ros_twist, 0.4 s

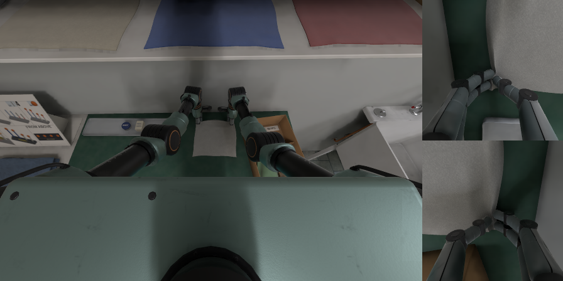R 582 -119 17, 1 0 -100, 100 0 1, 2, tips 0 -10 146, 12 9 147, -12 9 147. L 587 75 18, 1 -3 -100, -100 0 -1, 0, tips 0 8 146, 12 -6 147, -12 -11 147. Base. Head 0 66. Camera 113 0 770, 41 0 -91, 0 -100 0

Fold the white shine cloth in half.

right_twist: {linear: {x: -0.001, y: 0.000, z: 0.000}, angular: {x: 0.00, y: 0.00, z: 0.00}}
right_gripper: {position: 0.000}
right_thumb: {thumb_x: 0.000, thumb_y: -0.002, thumb_z: 0.000}
right_index: {index_x: 0.000, index_y: -0.017, index_z: 0.000}
right_middle: {middle_x: 0.000, middle_y: -0.002, middle_z: -0.001}
left_twist: {linear: {x: -0.004, y: 0.001, z: 0.001}, angular: {x: 0.00, y: 0.00, z: 0.00}}
left_gripper: {position: 0.000}
left_thumb: {thumb_x: 0.000, thumb_y: -0.003, thumb_z: -0.001}
left_index: {index_x: 0.000, index_y: -0.001, index_z: -0.003}
left_middle: {middle_x: 0.000, middle_y: 0.014, middle_z: 0.000}
cmd_vel: {linear: {x: 0.000, y: 0.000}, angular: {z: 0.000}}
head: {pan: 0.00, tilt: 0.00}
